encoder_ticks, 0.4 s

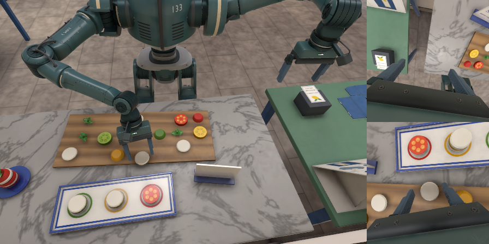R joints 87 32 -100 99 -116 65 60, 539 -91 922, 40 10 -91, 24 -97 0, 70. L joints -18 114 29 94 113 -97 15, 400 448 1148, 0 0 -100, 0 -100 0, 110. Torso joints 416. Base. Camera 870 27 1585, -57 6 -82, 6 100 3
3033,2411,911,3169,725,2788,2736,70,1844,3344,2374,3120,3339,947,2222,110,416,0,0,2048

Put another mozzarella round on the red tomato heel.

3025,2411,908,3167,716,2782,2739,70,1844,3345,2374,3119,3340,947,2222,110,416,0,0,2048
